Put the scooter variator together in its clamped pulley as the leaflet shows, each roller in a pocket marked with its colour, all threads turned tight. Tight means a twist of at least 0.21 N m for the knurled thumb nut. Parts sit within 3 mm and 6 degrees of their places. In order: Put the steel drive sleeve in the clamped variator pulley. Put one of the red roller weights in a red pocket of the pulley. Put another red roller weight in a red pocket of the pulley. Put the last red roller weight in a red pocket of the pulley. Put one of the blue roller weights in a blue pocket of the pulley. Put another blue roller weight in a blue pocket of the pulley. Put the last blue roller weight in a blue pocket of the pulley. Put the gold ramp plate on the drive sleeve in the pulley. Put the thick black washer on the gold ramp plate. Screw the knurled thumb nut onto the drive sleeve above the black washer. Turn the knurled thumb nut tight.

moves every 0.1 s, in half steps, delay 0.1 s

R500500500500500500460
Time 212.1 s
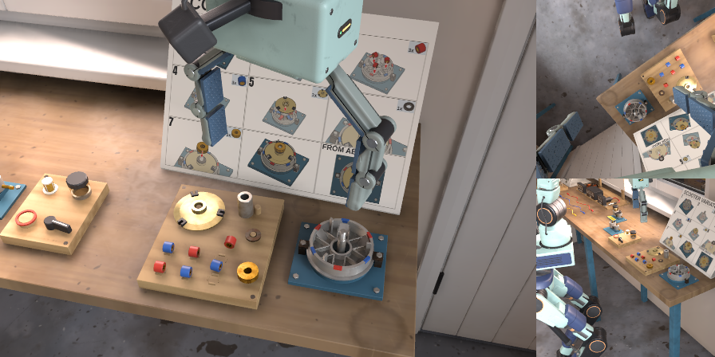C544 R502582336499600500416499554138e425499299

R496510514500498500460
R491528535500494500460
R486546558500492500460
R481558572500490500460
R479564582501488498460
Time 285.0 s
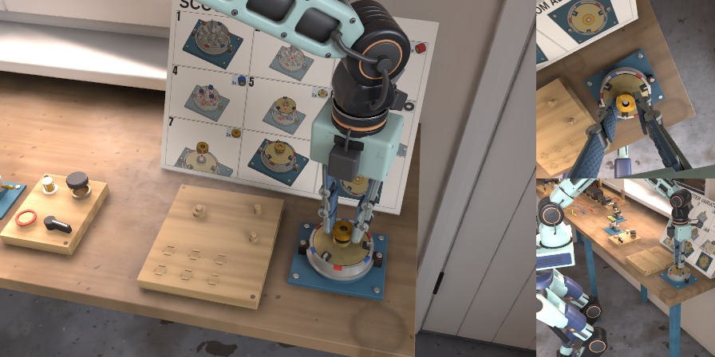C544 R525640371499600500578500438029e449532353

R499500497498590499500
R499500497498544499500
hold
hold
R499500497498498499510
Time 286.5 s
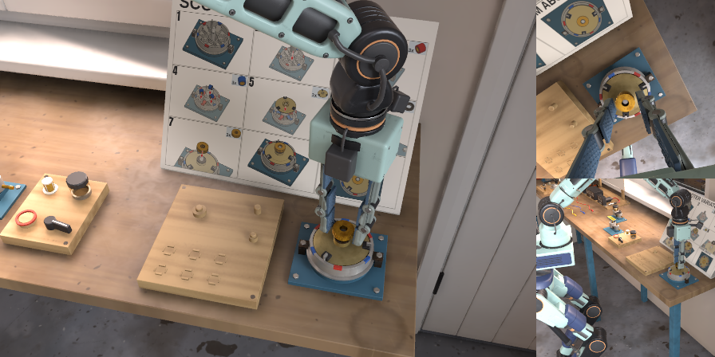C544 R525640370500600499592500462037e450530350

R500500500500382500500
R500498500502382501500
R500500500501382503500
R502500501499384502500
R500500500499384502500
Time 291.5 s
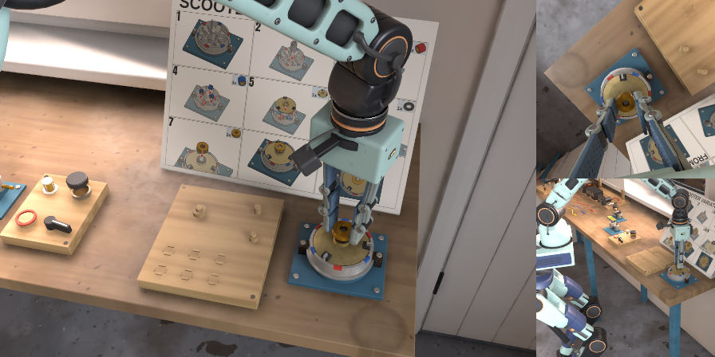C544 R525640370499600499424500565029e464524329

R502502501499618497500
R502502501499616497500
R502502501499618497500
R502502501498618499500
R502502501500618500500
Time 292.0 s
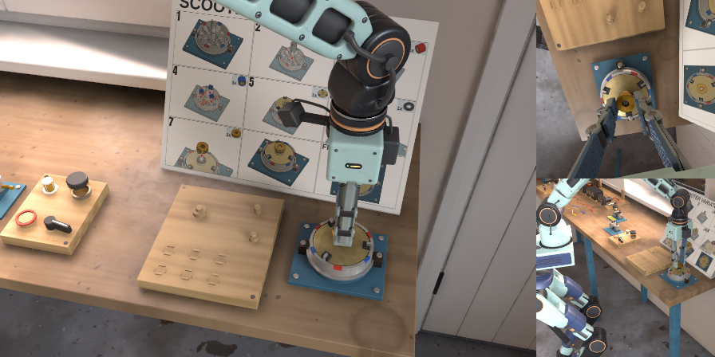C544 R525640370500600499524501597029e459525337

R502502501499616497500
R502502501499618497500
R503502499499618497500
R501502498499616497500
R501502498499618497500
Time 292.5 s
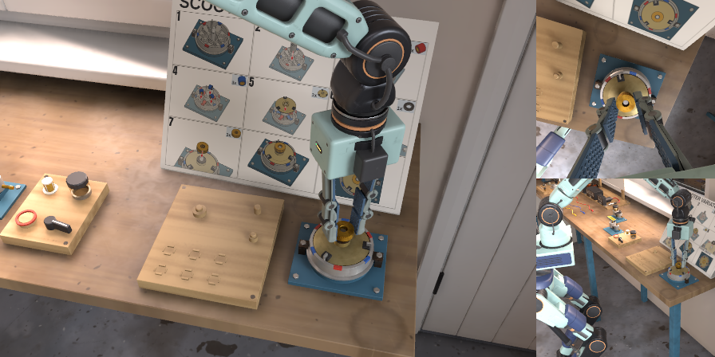C544 R525640371499600499597501523029e454528345

R501502498499618497500
R500502500499618497500
R500502500498618496500
R500502500498618496500
R500502500498590499500
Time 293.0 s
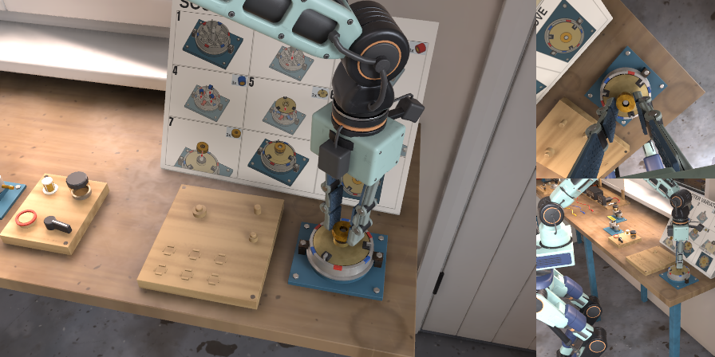C544 R525640371500600500564500423029e449532353

R500502500498542499500
R500502500498510499500
hold
hold
R500502500500500500510
R500502500500500500508
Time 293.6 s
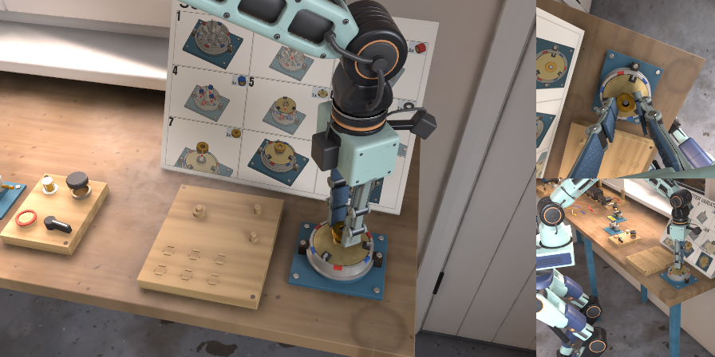C544 R525640371500600499538500408029e447535356

hold
hold
R500498500500474500500
R500500500499426502500
R500500500499394502500
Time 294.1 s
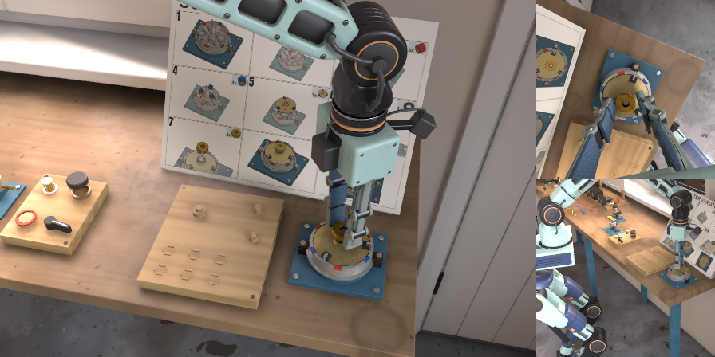C544 R525640371500600499545500410037e447534356

R500500500500384500500
R500498500502382501500
R500500500501382503500
R500500500499382502500
R500500500500384500500
